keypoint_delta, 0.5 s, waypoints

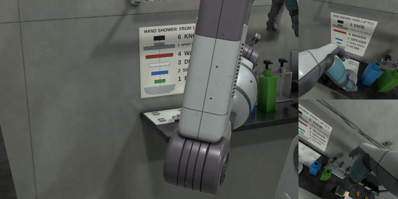R 440 259 1635, 0 100 0, -38 0 92, 119, tips 21 -14 152, 30 130 154, 6 130 155. L 228 423 1502, 35 74 57, 81 6 -58, 102, tips 22 4 153, 33 -119 154, 9 -118 154. Camera 532, -1 29 96, 100 2 0

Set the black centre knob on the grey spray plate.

R500501500500500500500500500 L478496524459523466567511463t500479500i500521500m500521500
